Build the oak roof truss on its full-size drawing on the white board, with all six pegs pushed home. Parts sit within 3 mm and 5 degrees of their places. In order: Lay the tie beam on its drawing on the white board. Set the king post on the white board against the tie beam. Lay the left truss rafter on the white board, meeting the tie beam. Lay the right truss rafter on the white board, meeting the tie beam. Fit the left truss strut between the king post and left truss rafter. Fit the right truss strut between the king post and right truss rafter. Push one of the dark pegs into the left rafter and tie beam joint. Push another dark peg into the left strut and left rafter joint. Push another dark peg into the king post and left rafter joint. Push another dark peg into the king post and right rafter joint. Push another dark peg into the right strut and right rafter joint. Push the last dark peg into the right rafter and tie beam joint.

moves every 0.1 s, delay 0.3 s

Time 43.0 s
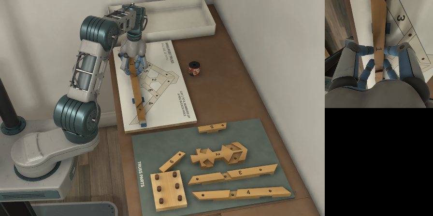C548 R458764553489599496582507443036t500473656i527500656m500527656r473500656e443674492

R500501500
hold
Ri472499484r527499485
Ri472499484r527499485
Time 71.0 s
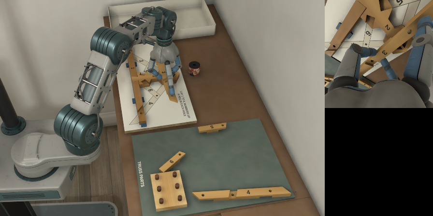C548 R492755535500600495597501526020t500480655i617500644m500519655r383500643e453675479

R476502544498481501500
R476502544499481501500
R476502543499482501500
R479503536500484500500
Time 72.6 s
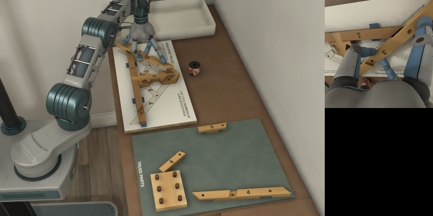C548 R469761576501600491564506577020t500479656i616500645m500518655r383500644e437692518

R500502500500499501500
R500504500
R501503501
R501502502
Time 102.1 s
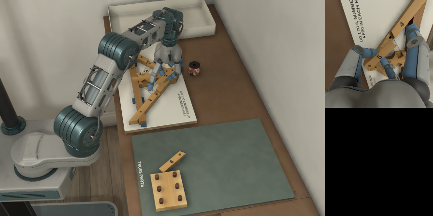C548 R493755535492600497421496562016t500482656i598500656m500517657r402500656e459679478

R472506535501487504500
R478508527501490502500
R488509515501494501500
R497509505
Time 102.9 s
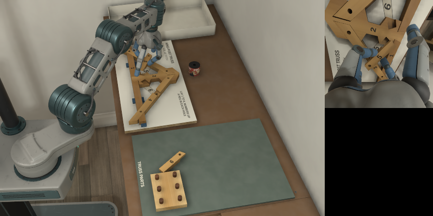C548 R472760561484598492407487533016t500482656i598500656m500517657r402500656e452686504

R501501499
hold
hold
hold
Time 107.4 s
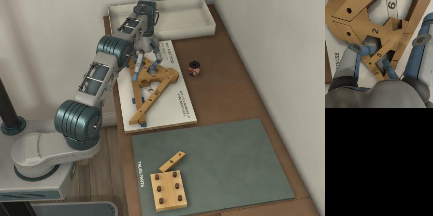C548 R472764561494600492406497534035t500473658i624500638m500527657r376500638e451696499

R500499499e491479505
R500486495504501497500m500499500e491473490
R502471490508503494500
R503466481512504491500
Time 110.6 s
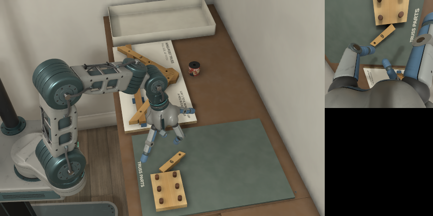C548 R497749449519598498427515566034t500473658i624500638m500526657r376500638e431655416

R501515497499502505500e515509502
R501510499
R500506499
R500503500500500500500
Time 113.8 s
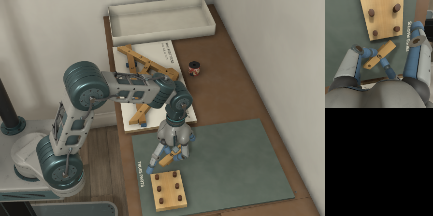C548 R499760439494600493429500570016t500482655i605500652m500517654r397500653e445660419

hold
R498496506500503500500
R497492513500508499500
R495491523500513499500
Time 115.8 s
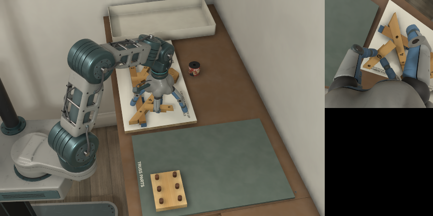C548 R487755490496600500514501599016t500482655i597500655m500517654r403500656e445660442

R492501536499518505500
R492502535499518505500
R492502535499518504500
R493503535499519503500
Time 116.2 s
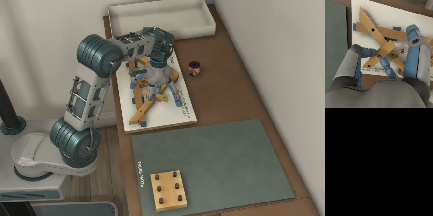C548 R483755507489599502543503590016t500482655i598500655m500517654r403500656e449663452

R492504534498518503500
R493506529498515502500
R495507521499512501500
R498509511500507501500
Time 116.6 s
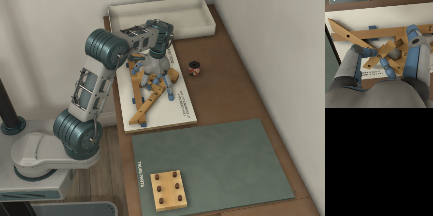C548 R480756523484599503565508575016t500482655i598500655m500517654r403500656e453667463

R499510503500503500500
R500508500
R500504499
R500502500
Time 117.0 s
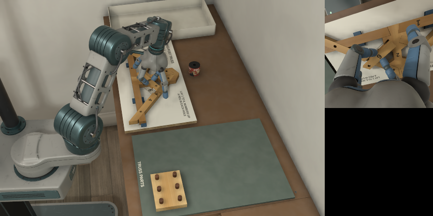C548 R478760530483598503575511565016t500482655i598500655m500517654r403500656e454670472

R500502500
hold
hold
hold
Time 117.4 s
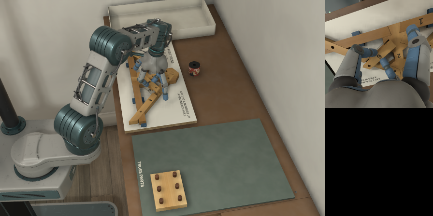C548 R478762530483599503576511565016t500482655i598500655m500517654r403500656e454670472

R500505499501500501500
R500509499501500502500
R500509499
R500506500501500501500
R501503501
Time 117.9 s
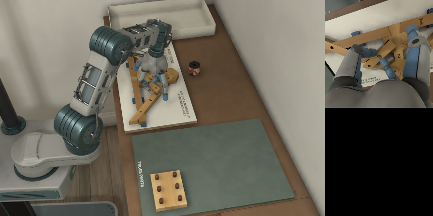C548 R478763530483598504576511565016t500482655i598500655m500517654r403500656e454671472

R503501501501499501500
R502501500
R501502498501499501500
R500501498500499500500
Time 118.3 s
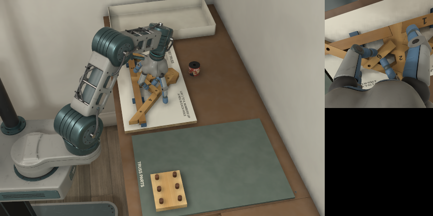C548 R478766530481598505575511565016t500482655i598500655m500517654r403500656e456672472

R500501499499500499500
R500501500498503498500
R501501501499505498500
R500502501501503497500
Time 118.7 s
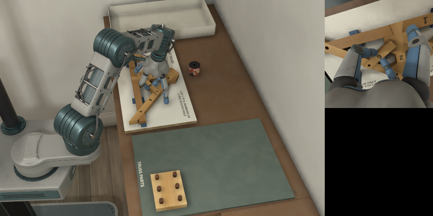C548 R479766530480598505574512566016t500482655i598500655m500517654r403500656e457672472

R499503500503500495500
R497504500503498494500
R497504500503497494500
R499503500502497496500
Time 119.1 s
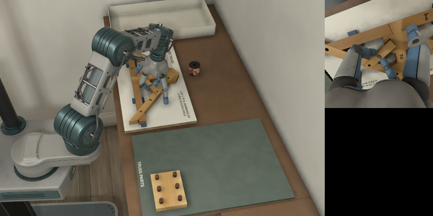C548 R479767530483598505577510563016t500482655i598500655m500517654r403500656e455672472

R500502500
hold
hold
Rt500512494m500481490
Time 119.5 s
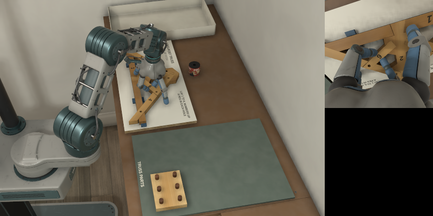C548 R478768530491599508576501565016t500482655i598500655m500517654r401500655e451669470

Rt500504498m500493497r501500500
Rt500499500m500501500r501500500
Rt500497500m500503500r500500501
Rt500495500m500505500r500500501
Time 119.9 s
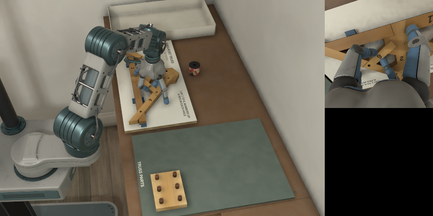C548 R478768530492599508576501565016t500482655i598500655m500517655r401500655e451669470

Rt500490501i512500494m500510501r489500494
Rt500491502i515500492m500510502r485500491
Rt500493502i519500489m500508502r483500489
Ri514500490r480500485
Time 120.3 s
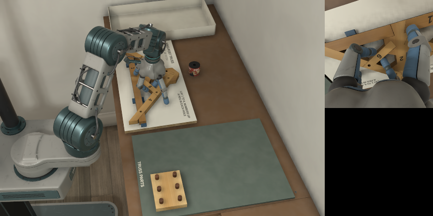C548 R478768530492599508576501566024t500478655i598500655m500521655r401500655e451669470

Ri512500490m500503501r487500490
Ri508500493
Rr498500498
hold
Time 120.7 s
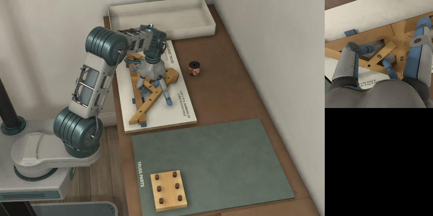C548 R478768530491599509575501566041t500469657i617500644m500530657r380500642e451669470

hold
R500495500i501500499
R500489500
R500483500
R500479499
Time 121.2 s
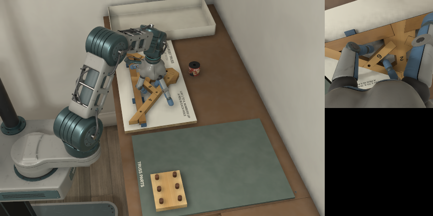C548 R478768530491599509575501566043t500469657i623500639m500531657r376500638e452669470

R500481499
R500486500
R500493500
hold
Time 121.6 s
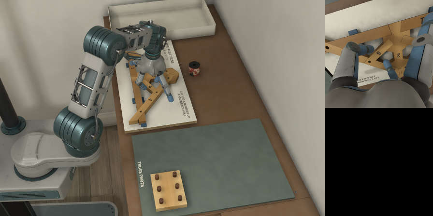C548 R478762530491599509575501566043t500469657i624500638m500531657r376500638e450667468

R500500500
hold
hold
Rt500496501i499500501m500503501r501500501
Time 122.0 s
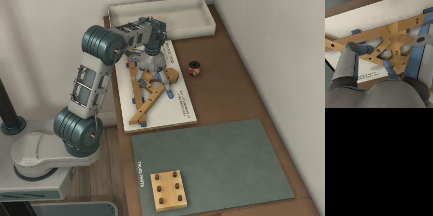C548 R478758530491599509575501566043t500469657i624500638m500531657r376500638e450666467

Rt500482505i492500507m500518505r508500507
Rt500463505i481500514m500537505r519500514
Rt500450501i474500517m500553501r526500517
Rt500455496i476500514m500548496r524500514
Rt500471495
Rt500487496i492500503
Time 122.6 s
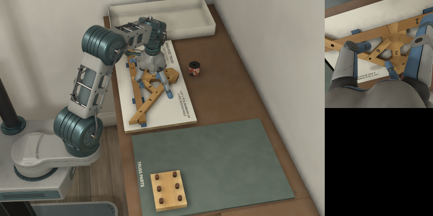C548 R478758530491599509575501566061t500459660i621500641m500539660r380500641e450666467

Rr503500501
hold
R500496497501500498500t500512500i488500500m500489499r512500500
R500490491504501495500i488500500r512500500
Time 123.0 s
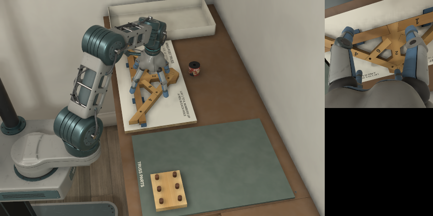C548 R478758530491599509575501566160t500407658i595500657m500591658r405500657e450666467

R500486481508501492500t500512500i489500500m500489500r511500500
R501487470510501488500t500510499i490500499m500490499r510500499
R502490460510501485500t500511500i489500500m500489500r511500500
R502493454509501484500t500511500i489500500m500489500r511500500
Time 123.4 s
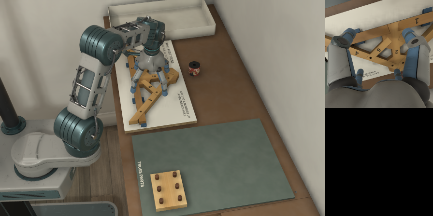C548 R478757529494599511576497565150t500416658i585500658m500585658r414500658e448664464

R502495449505501486500t500512500i488500500m500488500r511500500
R503497446500501490500t500512500i489500500m500488500r511500500
R503499444496501492500t500512500i489500500m500489500r511500500
R504500443494502493500t500512500i488500500m500488500r511500500
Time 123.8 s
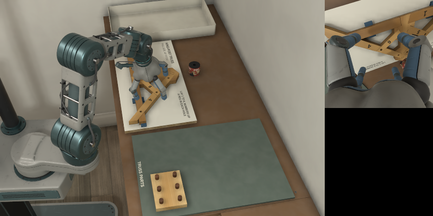C548 R479752514514596525574473562126t500428658i573500658m500573658r426500658e437656442

R503500443493502494500t500512500i488500500m500488500r511500500
R504500444492502494500t500512500i488500500m500488500r511500500
R504500444493501495500t500512500i488500500m500488500r512500500
R504500444493501495500t500512500i488500500m500488500r512500500
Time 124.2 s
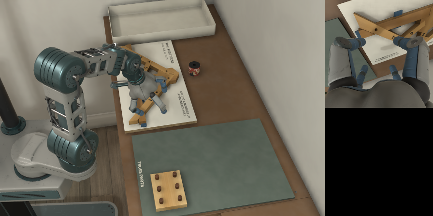C548 R481751493527593524570464562102t500441658i562500658m500562658r437500658e428654424

R504501443493502496500t500513500i488500500m500488500r513500500
R504501444493502496500t500513500i487500500m500487500r513500500e484500474
R504502446494501500500t500513500i487500500m500487500r513500500e486499480
R504502448494501507500t500513500i487500500m500487500r513500500
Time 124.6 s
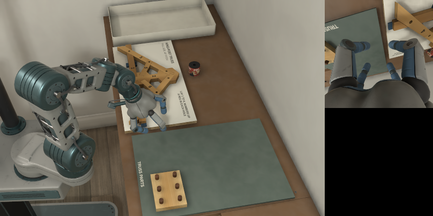C548 R483751466536592513568464564070t500458658i547500658m500547658r452500658e420654410

R506503453494501514500t500506500i487500500m500487500r513500500
R506505458495500518500i494500499m500495499r507500499
R505507461497500518500t500507497i490500496m500490496r510500496e520503503
R504509465499500517500t500502500i496500500m500496500r505500500
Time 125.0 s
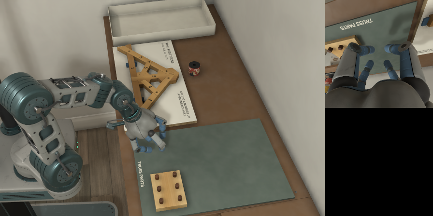C548 R484752442535593504569471566040t500474658i532500658m500532658r467500658e413653402

R503511474500500514500t500505498i492500497m500492497r508500497
R503511487500500510500t500507497i487500495m500487495r513500495
R501510495500500506500t500499501i501500501m500500501r500500501
R500507499t500501500i499500500m500499500r501500500
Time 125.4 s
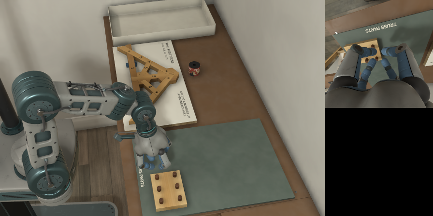C548 R486754427513599500574490567025t500479657i523500656m500523656r476500656e420654403

R500504500t500494503i507500504m500507504r493500504
Rt500497501r496500502
hold
hold
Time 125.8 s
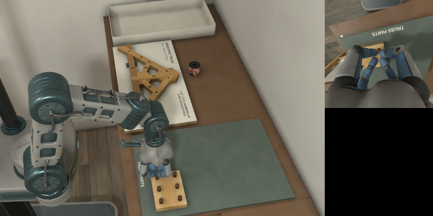C548 R486759422500600500574500567016t500482656i517500655m500517655r482500655e427656404

R500503500
R500506500499501500500
R500510500
R500513500
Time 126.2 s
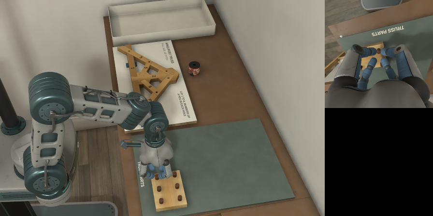C548 R486759422500600500574500567023t500479657i521500657m500521657r479500657e427656404

R500513500
R500509500i499500500m500499500
R500505500t500504499i495500498m500495498r505500498
R500503500t500501500i499500500m500499500r499500500
